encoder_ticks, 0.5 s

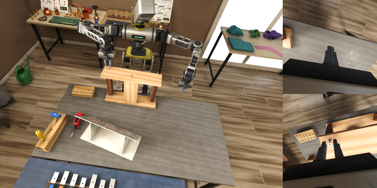R joints 120 42 -102 94 113 -97 53, 448 -196 1108, 0 0 -100, 4 100 0, 22. L joints 96 69 -106 88 92 -80 19, 450 420 911, 0 0 -100, 0 100 0, 0. Torso joints 407. Base. Camera 1349 70 1921, -63 1 -78, -8 99 8
3418,2524,883,3119,3332,947,2656,22,3144,2833,842,3054,3099,1139,2264,0,407,0,0,2048

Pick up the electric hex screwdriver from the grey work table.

3462,2499,898,3061,3367,892,2637,22,3143,2832,841,3054,3099,1141,2264,0,408,0,0,2048
